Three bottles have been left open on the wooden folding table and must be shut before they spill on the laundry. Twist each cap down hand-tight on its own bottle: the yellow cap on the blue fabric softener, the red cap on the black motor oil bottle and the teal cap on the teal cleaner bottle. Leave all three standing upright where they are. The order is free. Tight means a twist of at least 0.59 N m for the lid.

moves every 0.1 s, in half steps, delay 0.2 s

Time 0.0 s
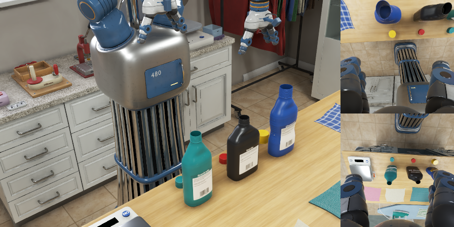C529 R489589537500600500581500559114t500428616i515570617m485570617e432509582 L568614566500600500419500441115t500572616i515429617m485429617e543525630

hold
R500504500 L500504500
R500518500e500518500 L500516500e500518500
R498534502e500536502 L500534500e500534502
R498546502e500544500 L500546502e500544500
R500550500e500542498 L500550502e500544498
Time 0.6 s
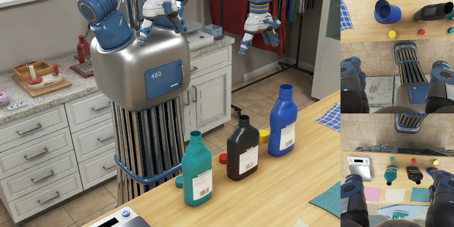C529 R489594537500600500581500559114t500428616i515570617m485570617e432513582 L568620566500600500419500441115t500572616i515429617m485429617e543529630

R500546500e500542498 L498546500e500542498
R500540502e500540500 L500540500e500540500
R500536502e500540502 L500538502e500540500
R500534502e498540502 L500534502e500538502
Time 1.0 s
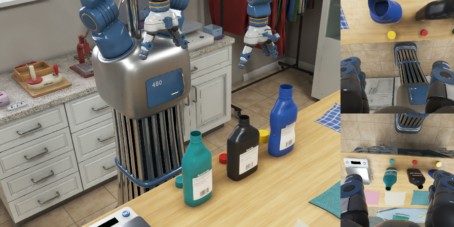C529 R489604537500600500581500559114t500428616i515570617m485570617e432522582 L568629566500600500419500441115t500572616i515429617m485429617e543539630

R500524500e497536504 L500522500e499532504
L498508500
hold
hold
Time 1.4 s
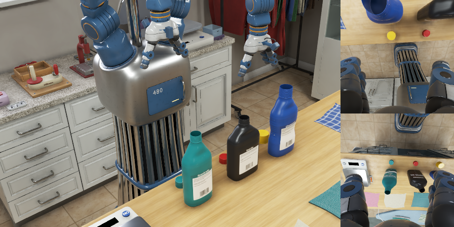C529 R489609536500600500581500559114t500428616i515570617m485570617e432529582 L568634566500600500419500441115t500572616i515429617m485429617e543545630

hold
hold
R512518502t500502500i500496500m500496500 L502514502494508499500
R525540505t500509500i500491500m500491500 L501530506486516499500
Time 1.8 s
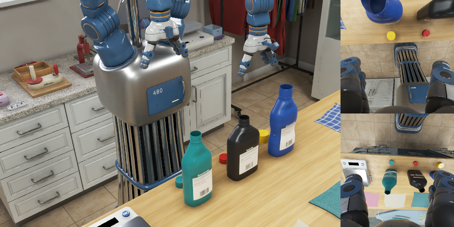C529 R490609536500600500581500558114t500428616i515570617m485570617e432529582 L568635566500600499418500442115t500572616i515429617m485429617e543545630

R543562509t500512500i500488500m500488500 L500548510478524497500
R555578512t500511499i500489499m500489499 L499564512472530496500
R561588513t500510499i500490499m500490499 L499570512467534493500
R563590511t500511500i500489500m500489500 L499570512465534491500
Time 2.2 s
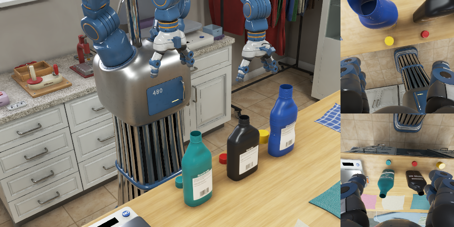C529 R498622538500600500581500559097t500439616i515559618m485559618e441533577 L568645568501599485410494457115t500572616i515429617m485429617e547545635

R563592511t500512500i500488500m500488500 L499570514464534488500
R561592511t500512500i500488500m500488500 L499568514464532486500
R561592511t500502500i500498500m500498500 L499564512462530488500
R559594510t500508499i500493499m500493499 L498558510457526489500
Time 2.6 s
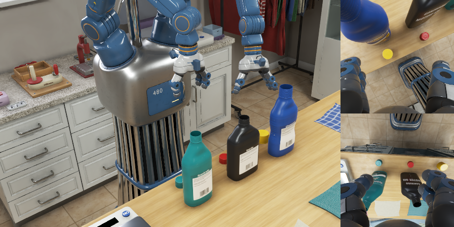C529 R514645541499600500581500559070t500453616i515545617m485545617e457543571 L568662571502590456401495486115t500572616i515429617m485429617e555550639

R558596508t500504500i500497500m500497500 L500550510455522491500
R552598507t500506500i500495500m500495500 L500540508453518492500e566578545
R544600505t500513498i500489499m500489499 L499530506451512498500
R538602502t500501500i500499500m500499500 L497522505451510502500
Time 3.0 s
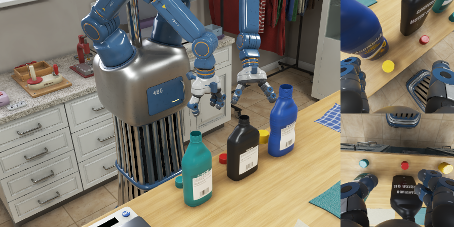C529 R524664542499600500581500559063t500457616i515542617m485542617e473557566 L568671572499573431400500502115t500572616i515429617m485429617e570564647

R529604498t500498500 L499518506451508502500
R521600496 L501514504453506502500
R515580495i500503500m500503500 L501512504462504504500
R509556498t500498500 L499508504473504502500
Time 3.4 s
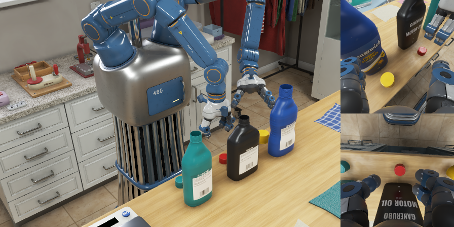C529 R532689542499600500581500559059t500458616i515540617m485540617e483575564 L568676573493541409400500508115t500572616i515429617m485429617e581584659

R504528499 L498504502485502501500
hold
hold
hold
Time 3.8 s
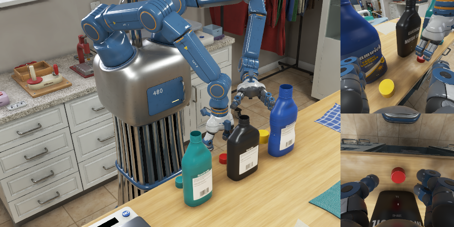C529 R533694542500600500581500559061t500457616i515541617m485541617e486582563 L568677573491532406400500509115t500572616i515429617m485429617e583592663

hold
R503508495t500502500i500498500m500498500
R506520489t500504500i500497500m500497500
R512534484t500502500i500498500m500498500
R514544481t500504500i500497500m500497500
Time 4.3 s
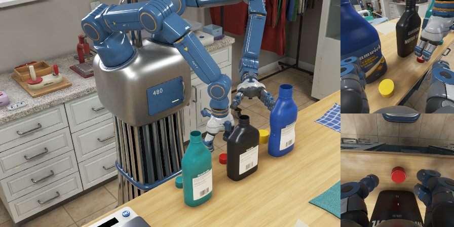C529 R534696541500600500581500559059t500458616i515541617m485541617e486585562 L568677573491532406400500509115t500572616i515429617m485429617e583592663

R509546486t500509498i500492499m500492499
R503540495t500505500i500495500m500495500
R500528498t500504500i500495500m500495500
R500516500t500503501i500496501m500496501
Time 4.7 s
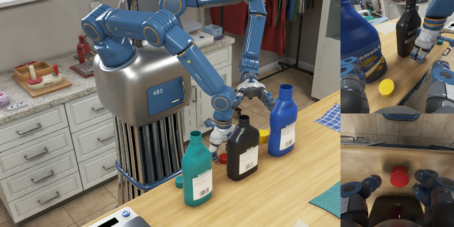C529 R536706537500600500581500559048t500465615i515535617m485535617e488596562 L568677573491532406400500509115t500572616i515429617m485429617e583592663

Rt500504500i500496500m500496500
Rt500504500i500495500m500495500
Rt500504500i500495500m500495500
Rt500504500i500495500m500495500
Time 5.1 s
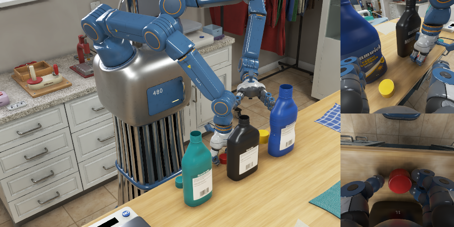C529 R536708537500600500581500559041t500468616i515531617m485531617e488598562 L568677573491532406400500509115t500572616i515429617m485429617e583592663

Rt500504500i500495500m500495500
Rt500504500i500495500m500495500
Rt500501500i500495500m500495500
Rt500504498i500496498m500496498
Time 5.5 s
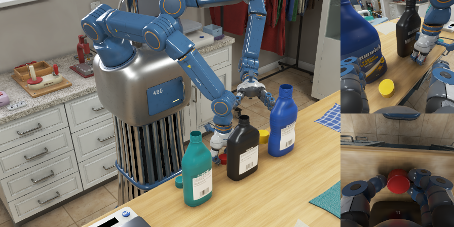C529 R536708537500600500581500559032t500472616i515526618m485526618e488598562 L568677573491532406400500509115t500572616i515429617m485429617e583592663

Rt500511495i500492496m500492496
Rt500517491i500487493m500487493
R500498500t500517491
R498478502500496500500t500516492i499487494m501487494
R497452504500492500500
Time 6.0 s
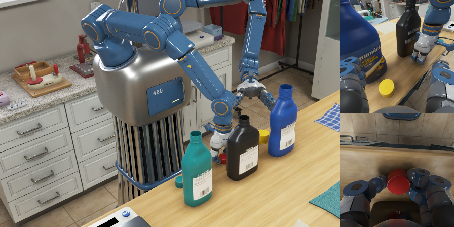C529 R536708537500600500581500559028t500474614i516525617m484525617e488598562 L568677573491532406400500509115t500572616i515429617m485429617e583592663

R496420507500486500500
R494396509500480500500
R494382509500476500500
R494378507500472500500 L498500500
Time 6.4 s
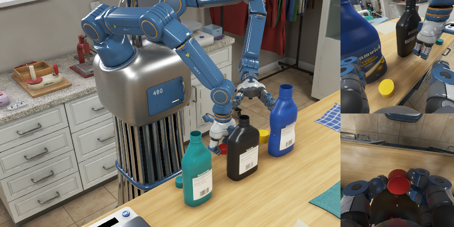C529 R535692538500600500575500567028t500474614i516525617m484525617e485583562 L568677573491532406400500509115t500572616i515429617m485429617e583592663

R500376502500460500500 L486502491
R505376497502448502500 L470506477498500500500
R509378488502436502500 L449512463
R516382481502426500500 L435516452498500500500
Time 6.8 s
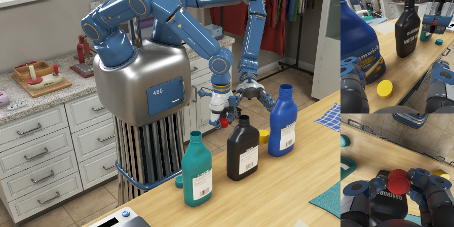C529 R535665539500600500551500586028t500474614i516525617m484525617e476566563 L565677571491531405400500510115t500572616i515429617m485429617e582594660

R525396468500416500500 L424518443496500501500
R535416458500412500500 L421520438494500501500
R544446448500412502500 L434522433492500500500
R551472441500416502500 L455524433487500501500e476558440
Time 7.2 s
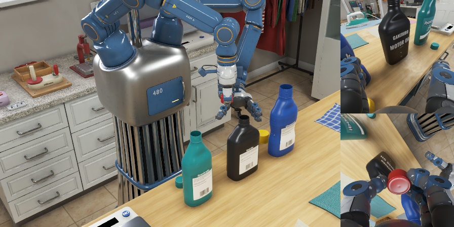C529 R540642533500600500492500600028t500474614i516525617m484525617e473563562 L549682559491528405400500510115t500572616i515429617m485429617e580604648

R546488446500432500500t500515493i497487494m502487494 L483522445485500501500e481556463
R535496458500450500500 L508518461485500501500e488550487
R519500479500470500500 L514510481489500502500e493532494
R507500495 L507502495
